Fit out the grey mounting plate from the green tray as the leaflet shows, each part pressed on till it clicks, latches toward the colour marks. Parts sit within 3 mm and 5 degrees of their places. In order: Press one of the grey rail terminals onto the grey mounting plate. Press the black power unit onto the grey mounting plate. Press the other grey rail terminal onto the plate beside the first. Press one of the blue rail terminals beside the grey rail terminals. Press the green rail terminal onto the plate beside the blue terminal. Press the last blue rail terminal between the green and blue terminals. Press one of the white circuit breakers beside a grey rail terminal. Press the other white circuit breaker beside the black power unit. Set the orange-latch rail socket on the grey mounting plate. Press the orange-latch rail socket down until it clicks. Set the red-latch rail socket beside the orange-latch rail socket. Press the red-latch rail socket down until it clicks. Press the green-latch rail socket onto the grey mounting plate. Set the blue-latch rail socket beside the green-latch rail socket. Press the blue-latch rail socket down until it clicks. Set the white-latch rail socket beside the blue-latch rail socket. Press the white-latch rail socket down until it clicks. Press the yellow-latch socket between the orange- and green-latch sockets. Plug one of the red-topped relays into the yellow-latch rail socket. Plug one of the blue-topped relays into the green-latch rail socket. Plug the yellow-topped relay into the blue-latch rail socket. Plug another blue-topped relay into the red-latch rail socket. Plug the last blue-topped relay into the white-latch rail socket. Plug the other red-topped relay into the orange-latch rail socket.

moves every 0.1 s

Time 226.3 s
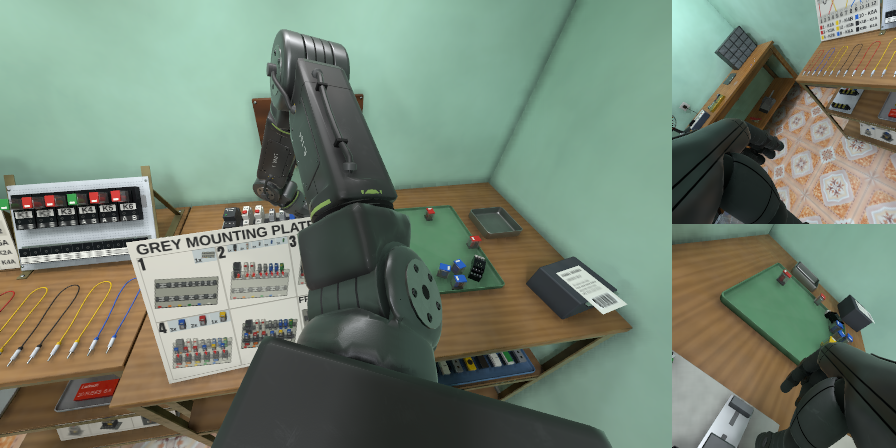C542 R493628379499600500600501503028t512512605i512568605m505536562r491534554l482533549e494522348 L376558195500600500597500474081t513510603i518411604m503410605r489410602l476412586e439521124 E425543

R571497487500510499500i500499500r500500501l500500501
R571498486500510499500l500500501
R572498487500510499500
R572499487500510499500
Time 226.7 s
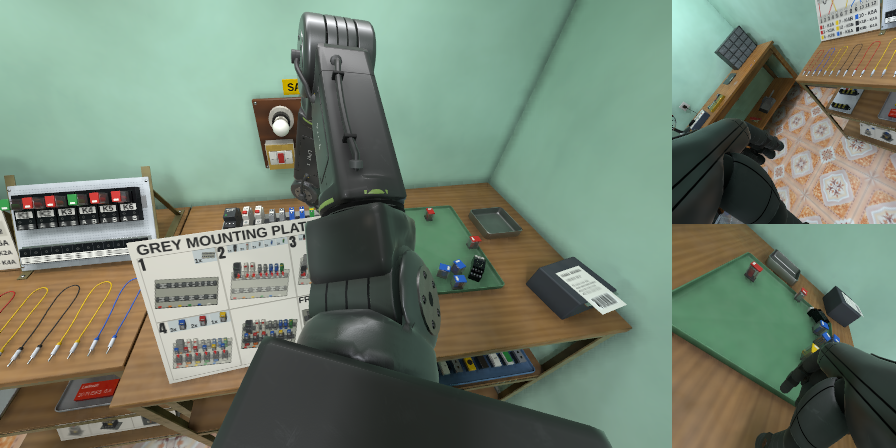C542 R515628375499600500600501492028t512511605i512567605m505536562r491534555l482533550e503517347 L376559195500600500597500474081t513510603i518411604m503410605r489410602l476412586e439521124 E425543

R572499487499511499500
R572499486499511499500
R572499486500511499500
R572499486500510499500
